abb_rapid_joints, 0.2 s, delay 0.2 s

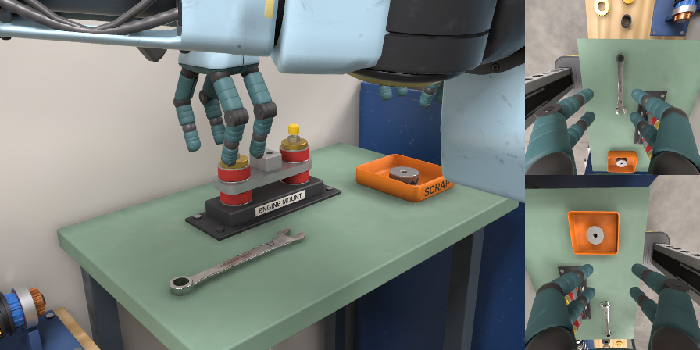R joints 114 58 -103 131 -76 87 71, 353 -174 176, 0 0 -100, -100 0 0, 50, tips 19 -33 131, 19 33 131, -19 33 131, -19 -33 131. L joints 99 57 -88 131 -80 94 74, 353 169 175, 0 0 -100, 100 0 0, 50, tips 19 33 131, 19 -33 131, -19 -33 131, -19 33 131. Torso joints 702. Base. Camera -119 495 346, 73 -59 -35, -64 -77 -4
T_ROB_R: MoveAbsJ [114.2,57.9,-103.2,130.9,-75.6,87.4,71.4], vmax, fine, tool0;
T_ROB_R: g_MoveTo 50.4;
T_ROB_R: Set_thumb [18.6,-33.2,131.0];
T_ROB_R: Set_index [18.6,33.4,131.3];
T_ROB_R: Set_middle [-18.6,32.8,131.2];
T_ROB_R: Set_ring [-18.6,-33.5,131.1];
T_ROB_L: MoveAbsJ [99.0,57.5,-87.6,130.9,-80.0,94.2,74.0], vmax, fine, tool0;
T_ROB_L: g_MoveTo 49.9;
T_ROB_L: Set_thumb [18.9,33.1,131.1];
T_ROB_L: Set_index [18.6,-33.1,131.3];
T_ROB_L: Set_middle [-18.6,-33.5,131.4];
T_ROB_L: Set_ring [-18.6,33.5,131.0];
Set_torso [701.8];
Set_base [0.0,0.0,0.0];

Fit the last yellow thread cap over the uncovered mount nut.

Stop;
